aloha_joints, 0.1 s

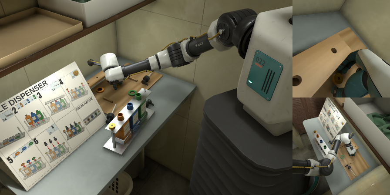R joints -1 50 71 19 -94 118, 250 -678 27, 0 0 -100, -64 -77 0, 38, tips 15 20 125, 23 74 125, 6 73 125, -10 40 66, -21 39 60. Torso joints 450. Base. Camera 559 351 808, -32 -70 -63, -91 42 0
[-0.016, 0.872, 1.237, 0.323, -1.638, 2.057, 0.40, 0.015, 0.020, 0.125, 0.023, 0.074, 0.125, 0.006, 0.073, 0.125, -0.010, 0.040, 0.066, -0.021, 0.039, 0.060, 0.450, 0.000, 0.000, 0.000]

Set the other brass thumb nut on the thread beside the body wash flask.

[-0.015, 0.867, 1.230, 0.317, -1.630, 2.056, 0.39, 0.015, 0.020, 0.124, 0.023, 0.074, 0.125, 0.006, 0.074, 0.125, -0.010, 0.040, 0.065, -0.021, 0.039, 0.060, 0.450, 0.000, 0.000, 0.000]
